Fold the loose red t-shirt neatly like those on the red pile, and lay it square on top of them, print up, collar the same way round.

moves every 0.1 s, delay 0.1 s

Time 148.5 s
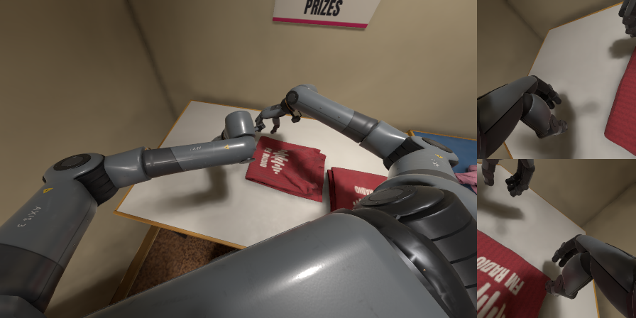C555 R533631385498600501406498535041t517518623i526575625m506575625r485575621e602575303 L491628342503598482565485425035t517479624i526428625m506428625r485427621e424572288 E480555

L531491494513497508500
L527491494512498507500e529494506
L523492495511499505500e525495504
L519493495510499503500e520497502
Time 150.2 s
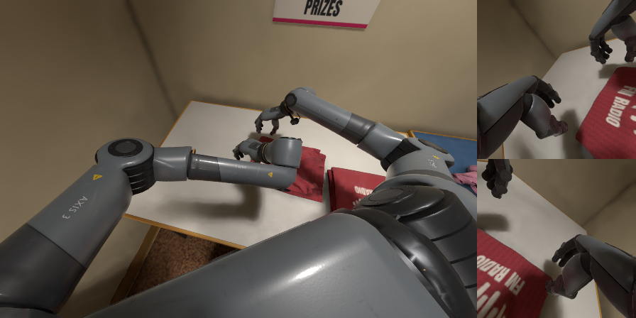C555 R533634385498600501406498535041t517518623i526575625m506575625r485575621e602576303 L510628340490599509570514429040t517481624i526425625m506425625r485425621e447567294 E480555

R498509499500499500500 L502516501498499497500e503491502
R499509500 L502516501498499497500e503498500
R499508501 L502516501497500497500
R498509500500499500500 L501516500497500498500
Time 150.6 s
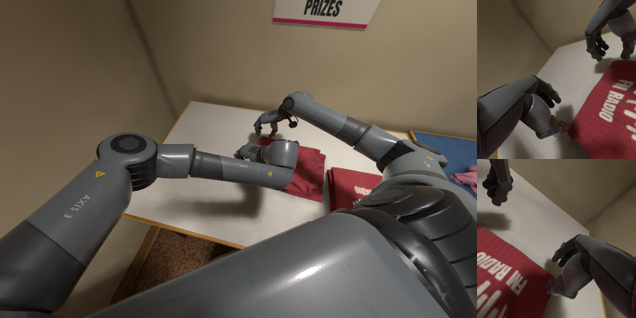C555 R532638385498600501406498534041t517518623i526575625m506575625r485575621e600578303 L511635340495600506571508430040t517481624i526425625m506425625r485425621e449564294 E480555

R498509500 L501515501498499498500
R499508500 L501514501498499497500
R499506500 L501511501
R499504500 L501507500499500499500
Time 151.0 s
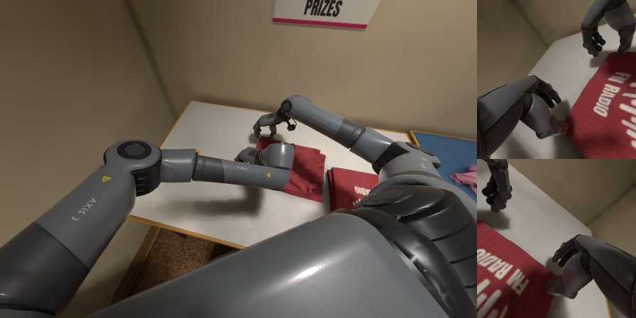C555 R531642385498600501406498533041t517518623i526575625m506575625r485575621e599580303 L512642340498600502572503431040t517481624i526425625m506425625r485425621e449568293 E480555

hold
hold
L500500500
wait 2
R500502500500499500500 L500501500
R500503500 L501503500
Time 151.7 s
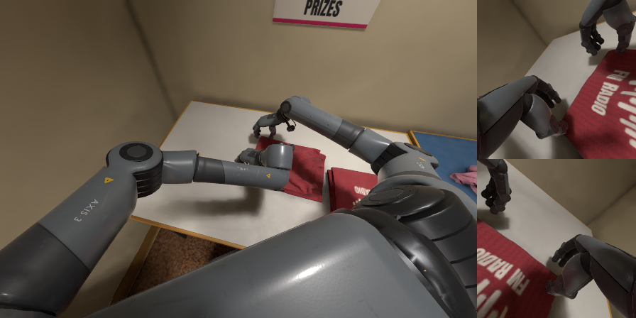C555 R531643385498600501406498533041t517518623i526575625m506575625r485575621e599581303 L512643340498600501572502431040t517481624i526425625m506425625r485425621e450568293 E480555

R499504501 L502505501499499499500
R500505501 L502505501
R500505501 L501505501500499500500
R500505501 L502505501
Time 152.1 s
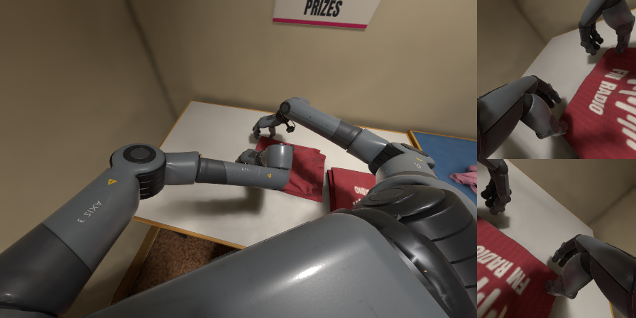C555 R531645386498600501405498532041t517518623i526575625m506575625r485575621e598582304 L513645341499600500573501431040t517481624i526425625m506425625r485425621e451570292 E480555

R499505501 L502505501
R500506500499500499500 L501505501
R500506500 L501505500500499499500
R499505500 L501505500
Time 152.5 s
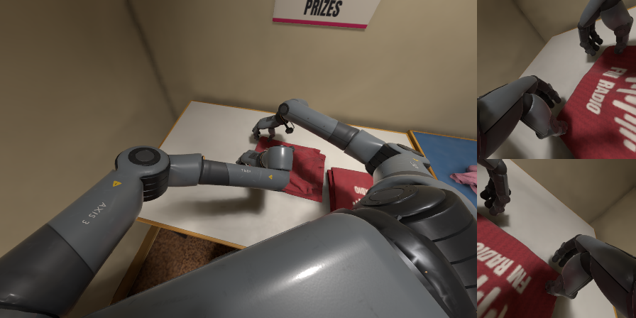C555 R531647386499600500405499532041t517518623i526575625m506575625r485575621e596583304 L514647341499600501573501432040t517481624i526425625m506425625r485425621e452571292 E480555

R500505500 L500505500
R500505500 L500506500
R500505500 L500506500
R500505500 L500505500
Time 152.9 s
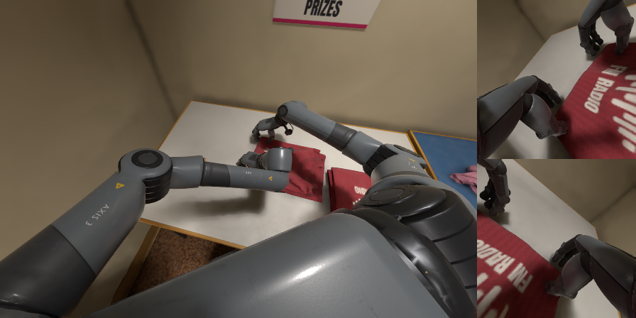C555 R531650386499600500405499532041t517518623i526575625m506575625r485575621e596584304 L514650341500600501574501432040t517481624i526425625m506425625r485425621e453572291 E480555

R499505500 L500505500
R499506500 L500506500
R500506500 L500506499
R501506500 L500506499
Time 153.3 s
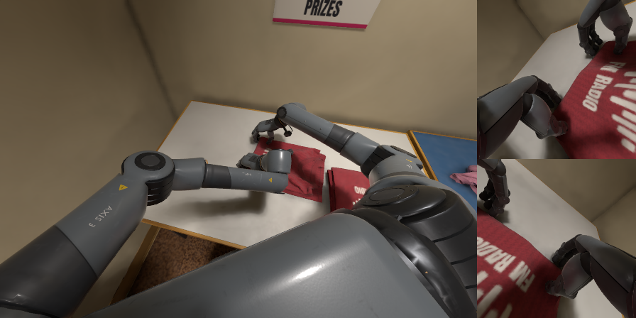C555 R531652387499600500405499532041t517518623i526575625m506575625r485575621e595585305 L514653341500600501573501432040t517481624i526425625m506425625r485425621e454574291 E480555

R500500500 L500500500
hold
hold
hold
